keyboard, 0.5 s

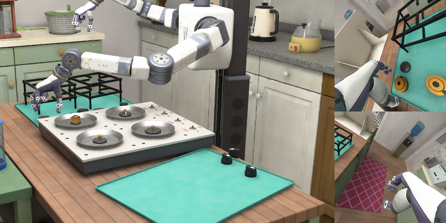R -415 360 2524, 0 100 1, -96 0 -28, 31, tips 15 24 124, 24 69 126, 6 69 125, -10 40 66, -21 39 60. L -445 560 1812, -4 99 -16, 96 -1 -29, 76, tips 15 -2 124, 23 -93 126, 6 -92 126, -10 -40 66, -21 -39 59. Base. Camera 628, 0 30 95, 100 -1 0

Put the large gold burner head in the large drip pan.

L> a3 f16 w3
